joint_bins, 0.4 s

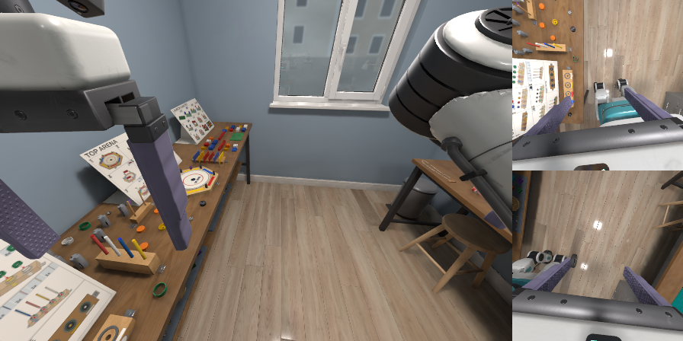R joints 118 -11 83 99 61 97 88, 331 -501 357, 0 0 -100, 0 -100 0, 128. L joints 149 38 -100 114 -37 97 -105, 274 133 438, 0 0 -100, 0 -100 0, 128. Torso joints 381. Base. Head -4 34. Camera 159 -6 590, 83 -5 -56, -6 -100 0

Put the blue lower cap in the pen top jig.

128 128 128 128 128 128 128 255 128 128 128 128 128 128 128 255 128 174 134 178 128 128
